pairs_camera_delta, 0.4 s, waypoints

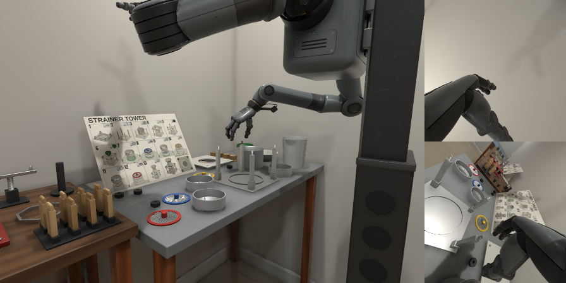R 122 -25 1114, -14 89 43, -89 8 -46, 68, tips 17 6 124, 28 90 125, 6 92 125, -13 41 66. L -295 -454 848, -100 -4 1, -2 23 -97, 96, tips 17 13 122, 29 -106 123, 6 -107 125, -18 -107 121. Base. Camera 312, 0 -99 -15

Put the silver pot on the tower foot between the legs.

R: position x=+0 y=+10 z=+47 rotation rx=-4.3 ry=+7.3 rz=-13.6 grip=-34 thumb thumb_x=+0 thumb_y=+16 thumb_z=+0 index index_x=-2 index_y=-19 index_z=+0 middle middle_x=+0 middle_y=-20 middle_z=+0 ring ring_x=+0 ring_y=+0 ring_z=-1 | L: position x=+0 y=+0 z=+0 rotation rx=-0.3 ry=+0.0 rz=-0.2 | base forward=+0 left=+0 turn_left=+0.0
